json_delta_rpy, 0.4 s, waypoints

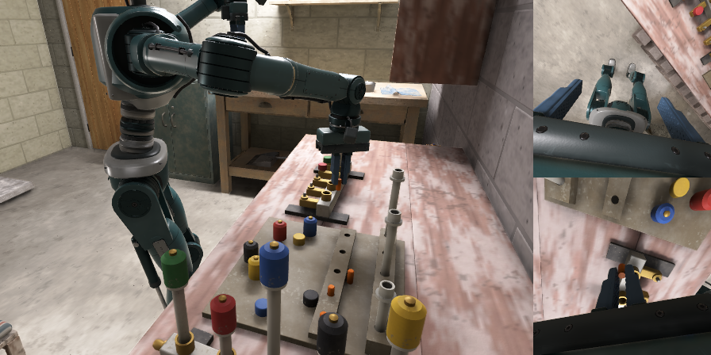R 452 -397 118, 0 0 -100, -100 7 0, 11. L 301 59 389, 0 0 -100, 0 -100 0, 110. Base. Camera 96 -1094 458, 23 89 -40, 97 -25 0

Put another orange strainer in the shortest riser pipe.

{"right": {"position": {"x": 75.1, "y": 139.6, "z": 51.8}, "rotation": {"roll": 0.1, "pitch": 0.0, "yaw": 0.0}, "grip": 0.08}, "left": {"position": {"x": 0.3, "y": 0.3, "z": 0.1}}, "base": {"forward": 0.1, "left": 0.0, "turn_left": 0.0}}
